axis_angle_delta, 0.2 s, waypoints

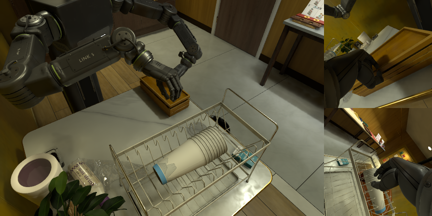R 620 -171 1097, 37 -15 -92, 91 24 33, 14, tips 13 26 105, 18 52 106, 3 52 105, -11 53 102, -23 55 91. L 429 185 818, -10 -25 -96, 26 93 -27, 0, tips 14 -29 91, 16 -45 92, 5 -38 52, -8 -36 48, -18 -35 43. Base. Camera 837 -573 1509, -37 59 -71, 85 53 0

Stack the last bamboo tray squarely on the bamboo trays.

right position: 0.0 0.0 0.0; rotation: 0.08 -0.99 0.06 0.3; gripper: 1.4; thumb: 0.0 0.0 0.0; index: 0.0 0.0 0.0; middle: 0.0 -0.1 0.0; ring: 0.0 0.0 0.0; little: -0.1 -0.1 0.1
left position: 0.2 -0.1 -0.7; rotation: 0.12 0.99 -0.06 1.3; gripper: 0.0; thumb: 0.5 -1.8 -1.2; index: 0.4 1.6 -1.3; middle: 0.0 0.0 0.0; ring: -0.1 -0.1 -0.1; little: 0.1 0.1 0.1
base: 0.0 0.0 0.1
